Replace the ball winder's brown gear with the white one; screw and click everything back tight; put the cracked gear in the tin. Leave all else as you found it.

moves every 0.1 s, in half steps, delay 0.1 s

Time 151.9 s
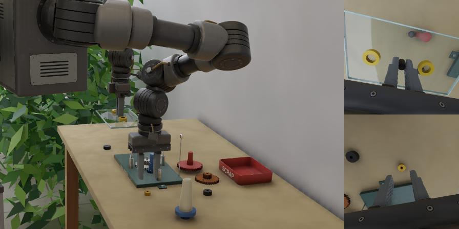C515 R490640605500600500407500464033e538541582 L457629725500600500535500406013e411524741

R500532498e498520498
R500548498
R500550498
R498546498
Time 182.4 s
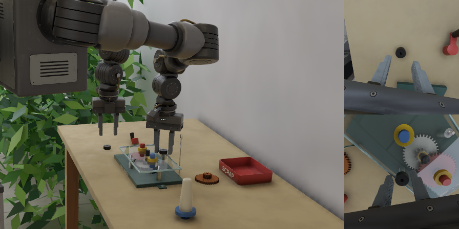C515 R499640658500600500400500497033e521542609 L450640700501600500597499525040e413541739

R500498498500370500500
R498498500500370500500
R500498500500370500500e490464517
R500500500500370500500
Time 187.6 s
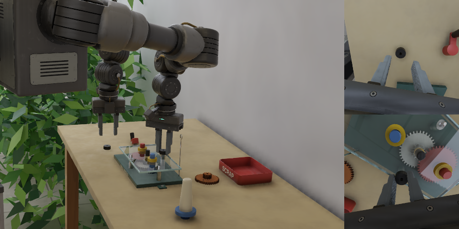C515 R499640658500600500411500546022e521547607 L450640701501600500597499525040e413541739

R500500498500536500500
hold
hold
hold
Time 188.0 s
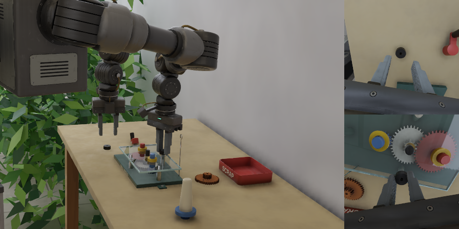C515 R499640658500600500426500567022e521549606 L450640700501600500597499525040e413541739

R500500498500498500511
hold
hold
hold
R500500500500472500500
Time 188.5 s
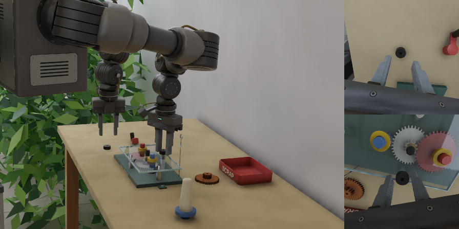C515 R500640658500600500425500567033e521549606 L450640700501600500597499525040e413541739

R500500502500426500500
R498500502500388500500e499470510
R498498500500372500500
R500498500500368500500
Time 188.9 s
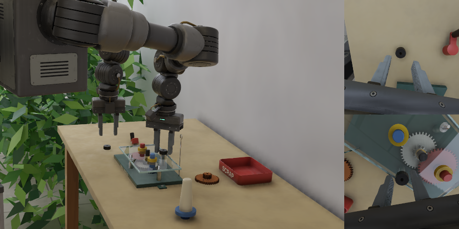C515 R500640658500600500402500520033e521546607 L450640700501600500597499525040e413541739

R500500500500368500500e496464512
R500500500500370500500
R500498500500370500500
R500498500500370500500e492464515
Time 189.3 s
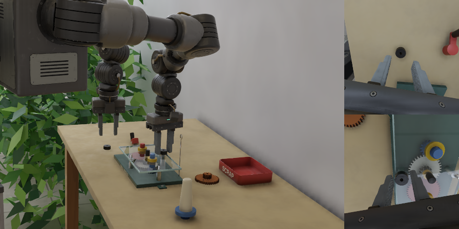C515 R500640658500600500430500428033e520538611 L450640700501600500597499525040e413541739

R500500498500368500500
R500500498500368500500
R500500500500370500500e490476511
R500500500500370500500e495490505
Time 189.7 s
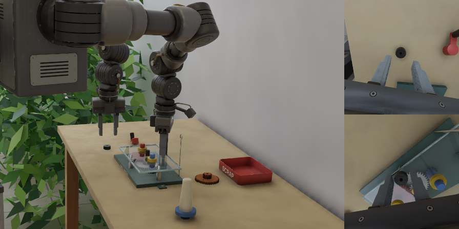C515 R500640658500600500513500401033e518531613 L450640700501600500597499525040e413541739

R500498500500370500500e500500502
R500500500500368500500e500502502
R500500500500368500500e500502502
R500500500500368500500e500502502
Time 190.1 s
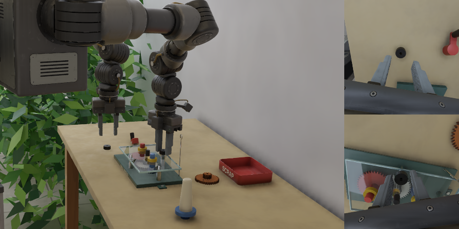C515 R500640658500600500585500447033e518531614 L450640700501600500597499525040e413541739

R498498500500370500500e500500502
R500498500500370500500e500498498
R500500498500370500500e502504498
R500500498500370500500e502504498
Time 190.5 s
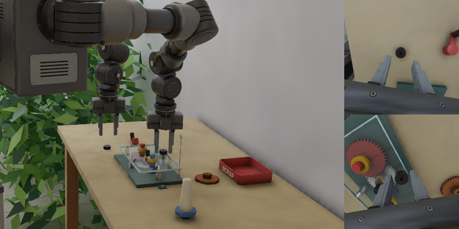C515 R500639658500600500595500533033e518531614 L450640700501600500597499525040e413541739

R500500500500368500500e500502502
R500500500500368500500e497496504
R500500500500368500500e500498498
R500500500500370500500
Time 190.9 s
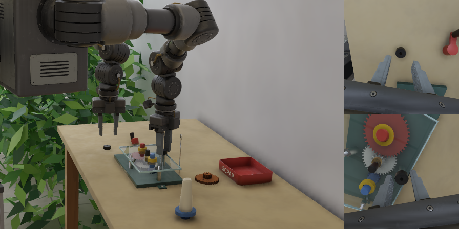C515 R500640658500600500544500590033e518531614 L450640700501600500597499525040e413541739

R500500500500370500500
R500498500500396500467
R500498500500442500500
hold
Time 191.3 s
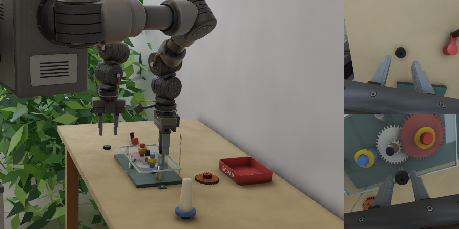C515 R500639658500600500466500594026e516527616 L450640700501600500597499525040e413541739

hold
R500500498
hold
R500500498500528500500
R500500498500574500500
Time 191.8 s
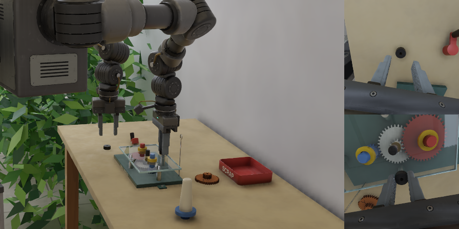C515 R499639658500600500465500594023e516527616 L450640700501600500597499525040e413541739

R500500498500612500500
R500500498500628502500
R500500498500632502500
R500500498500632500500
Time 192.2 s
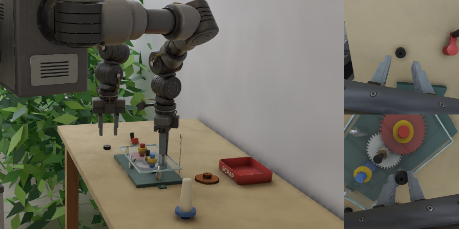C515 R499640658500600500538500592023e519534612 L450640700501600500597499525040e413541739

R500500498500630500500
R500500498500630500500
R500500498500630500500
R500500498500632500500
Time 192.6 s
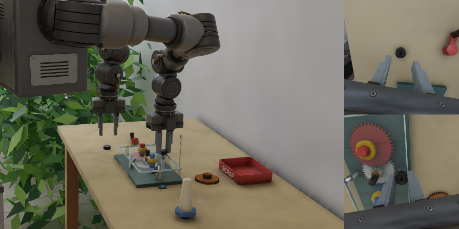C515 R499640658500600500592500539023e521539610 L450640701501600500597499525040e413541739

R500500498500632500500
R500500498500632500500e501524490
R500500498500630500500e501510494
R500500498500628500500e500502498
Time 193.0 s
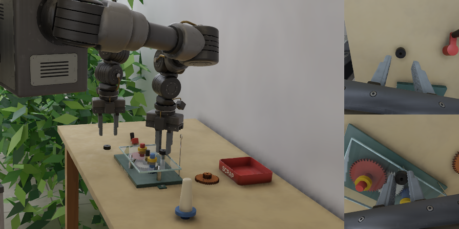C515 R499640658500600500582500442023e521546607 L450640701501600500597499525040e413541739

R500500498500630500500e500500500
R500500498500632500500e500498500
R500500498500632500500e500498500
R500500498500632500500e500502500
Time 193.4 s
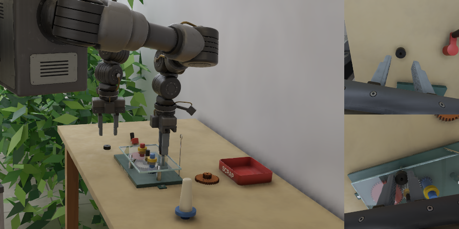C515 R499640658500600500519500402023e521546607 L450640701501600500597499525040e413541739

R500500498500632500500e500500502
R500500498500632500500e500498502
R500500498500630500500e500498500
R500500498500630500500e500498502
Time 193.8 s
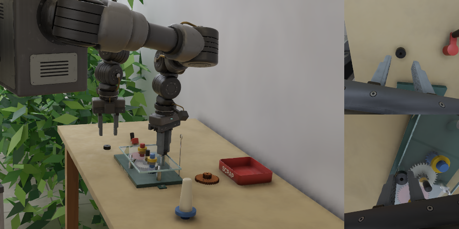C515 R499640658500600500434500425023e521546607 L450640700501600500597499525040e413541739

R500500498500630500500e500504500
R500500498500628500500e500500502
R500500498500630500500
R500500498500630500500e499520496
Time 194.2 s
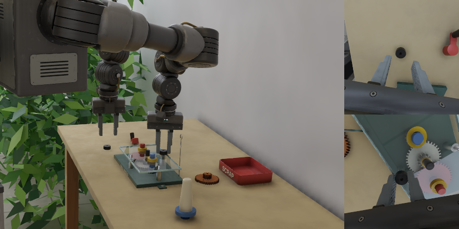C515 R499640658500600500400500503023e521547607 L450640700501600500597499525040e413541739

R500500498500606500500
R500500498500556500500
R500500498500518500500
hold
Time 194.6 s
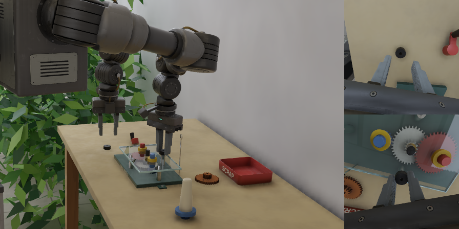C515 R499640658500600500424500566023e521550606 L450640700501600500597499525040e413541739

hold
R500500498500498500510
hold
hold
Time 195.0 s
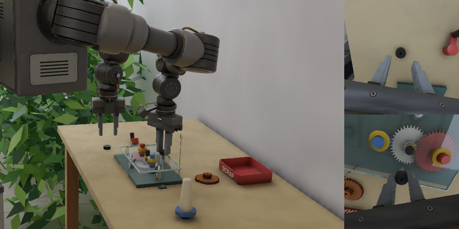C515 R500640658500600500426500567026e521550606 L450640700501600500597499525040e413541739

hold
R498500500500492500500
R498500500500450500500
R500500500500404500500e501472510
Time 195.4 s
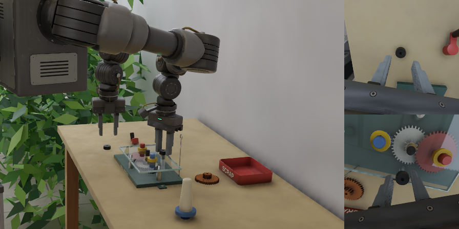C515 R499640658500600500422500563033e521550606 L450640700501600500597499525040e413541739

R502498500500378500500
R500498500500372500500
R498500500500370500500
R498500500500368500500e494462515
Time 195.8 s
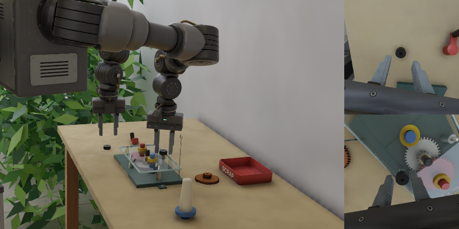C515 R500640658500600500401500487033e521543608 L450640700501600500597499525040e413541739

R500500500500368500500
R502498500500370500500
R500500500500370500500
R500500500500370500500e488460516
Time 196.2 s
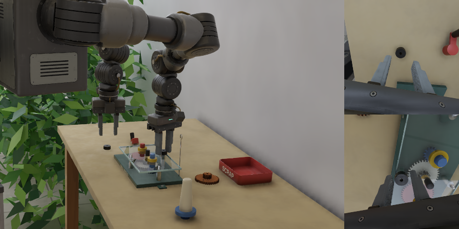C515 R500640658500600500449500414033e520536611 L450640700501600500597499525040e413541739

R500500500500370500500
R498498500500368500500e493480509
R500498498500370500500e503498496
R500500500500370500500e503504494
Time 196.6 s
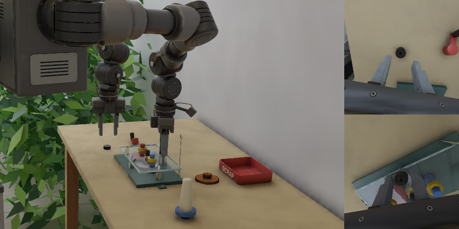C515 R499640658500600500524500403033e518532614 L450640700501600500597499525040e413541739

R502500498500368500500
R500500500500368500500e498494502
R500498500500370500500e503500496
R498500500500370500500e502504498
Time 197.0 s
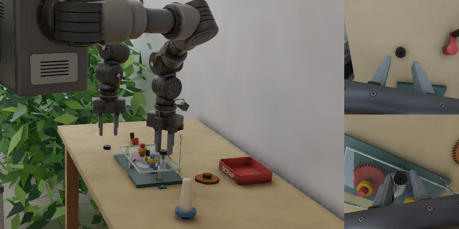C515 R500640658500600500591500458033e518531614 L450640700501600500597499525040e413541739

R500500500500370500500e500500500
R500500500500368500500e500502502
R500500500500370500500e503504496
R500500500500372500500e500500502
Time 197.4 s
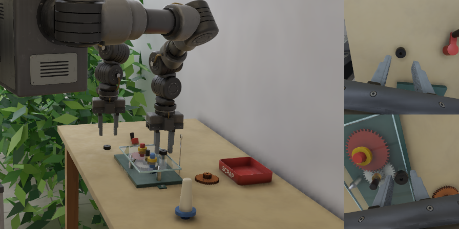C515 R500640658500600500590500544033e518531614 L450640700501600500597499525040e413541739

R500500498500372500500e500496502
R500500498500370500500e500496500
R500498500500368500500
R500500500500376500467e491482509
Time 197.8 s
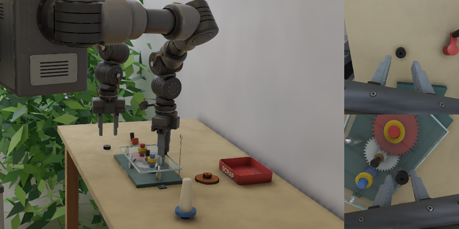C515 R500640658500600500512500599033e518530614 L450640700501600500597499525040e413541739

R498500500500418500500
hold
hold
R500498498498508500500
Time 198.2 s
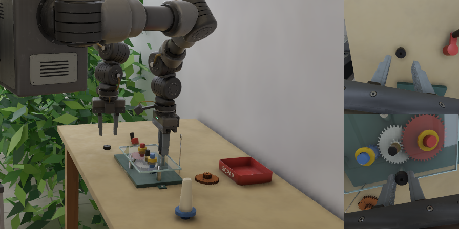C515 R499640658500600501465499594023e517528615 L450640701501600500597499525040e413541739

R500500498498550500500
R500500498500596500500
R500500498500624500500
R500500498500630500500
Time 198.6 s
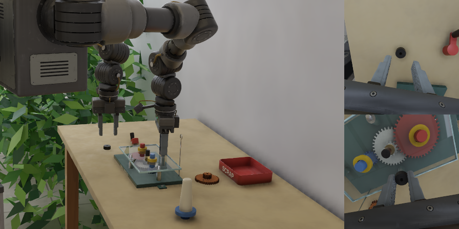C515 R499640658500600500507500600023e518533613 L450640701501600500597499525040e413541739

R500500498500630500500
R500500498500630500500
R500500498500630500500
R500500498500630500500
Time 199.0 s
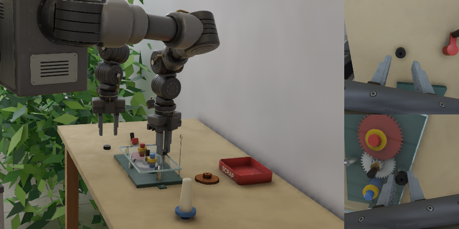C515 R499640658500600500582500558023e520540610 L450640701501600500597499525040e413541739

R500500498500630500500
R500500498500630500500
R500500498502630500500e503522490
R500500498500630500500e501510496
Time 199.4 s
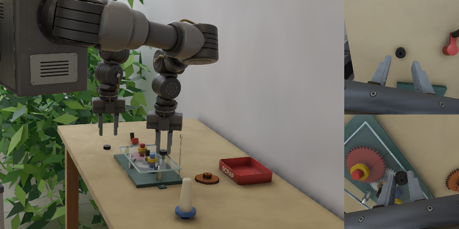C515 R499640658500600500599500484023e521545608 L450640701501600500597499525040e413541739

R500500498500630500500e500500500
R500500498500630500500e503496496
R500500498500630500500e503498496
R500500498500632500500e503498496
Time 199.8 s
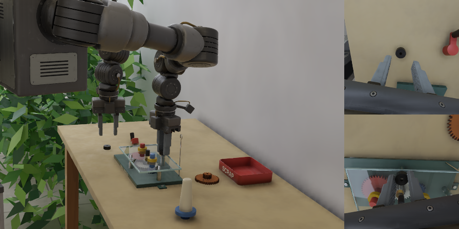C515 R500640658500600500550500413023e521546607 L450640700501600500597499525040e413541739

R500500498500630500500e500504498
R500500498500630500500e500500500
R500500498500632500500e500496502
R500500498500632500500e500498502
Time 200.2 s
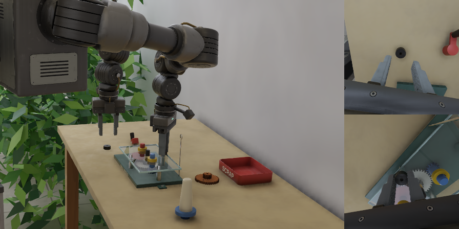C515 R500640658500600500464500407023e521547607 L450640700501600500597499525040e413541739

R500500498500630500500e500498502
R500500498500632500500e500504500
R500500498500632500500e500500502
R500500498500632500500e500504500
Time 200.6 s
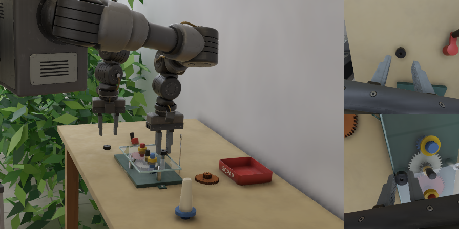C515 R499640658500600500402500481023e521547607 L450640700501600500597499525040e413541739

R500500498500632500500e500502500
R500500498500622500500
R500500498500580500500
R500500498500534500500
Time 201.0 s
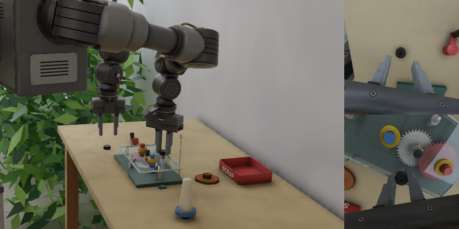C515 R499640658500600500421500561023e521549606 L450640701501600500597499525040e413541739

hold
hold
R500500498500500500510
hold
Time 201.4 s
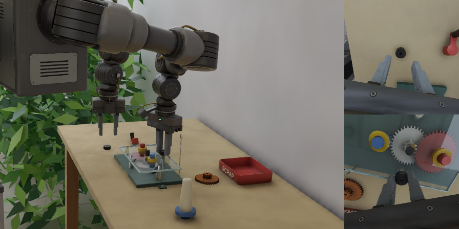C515 R499640658500600500425500567023e521549606 L450640700501600500597499525040e413541739

hold
hold
R500498502500490500500
R500498502500450500500
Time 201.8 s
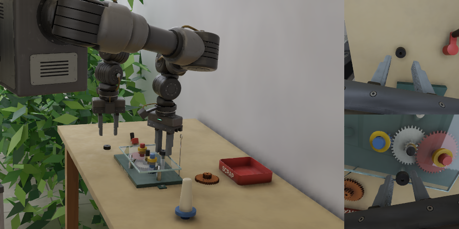C515 R500640658500600500426500567033e521549606 L450640700501600500597499525040e413541739

R500500500500404500500e498470514
R498500500500378500500
R500498500500370500500
R500498500500370500500
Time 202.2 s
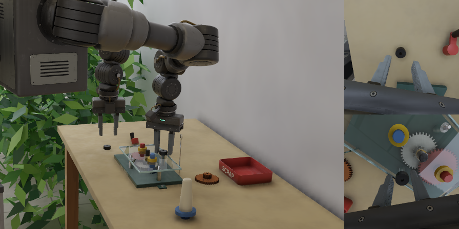C515 R499640658500600500400500509033e521543608 L450640700501600500597499525040e413541739

R500500500500370500500e494464513
R500500500500370500500
R500500500500368500500
R500500498500370500500e490464515
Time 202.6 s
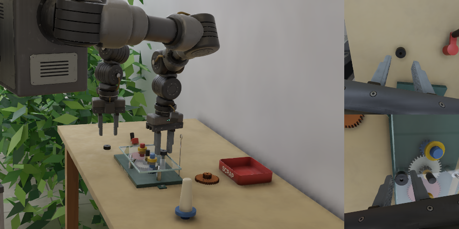C515 R500640658500600500423500436033e520538611 L450640700501600500597499525040e413541739

R500498500500370500500
R498498500500372500500e490476513
R500500500500370500500e498494502
R500500500500370500500e500500498
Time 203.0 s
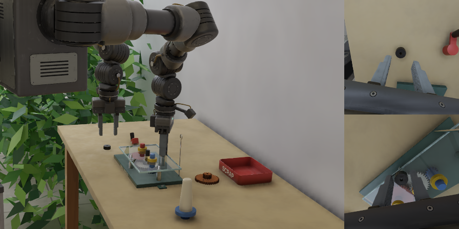C515 R499640658500600500500500400033e518532614 L450640700501600500597499525040e413541739

R502500498500370500500e500498500
R500500498500370500500e500498500
R500500500500370500500e503504496
R500498502500368500500e503504496
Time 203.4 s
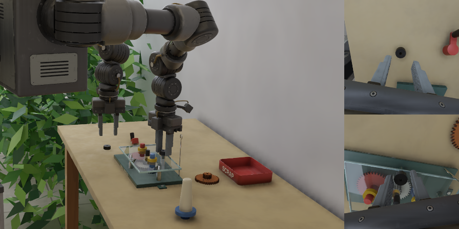C515 R500640658500600500577500436033e518532614 L450641700501600500597500525040e413541739

R500500500500370500500e500500500
R500500498500370500500e500496500
R500500500500372502500e500500502
R498500500500370502500e503504496
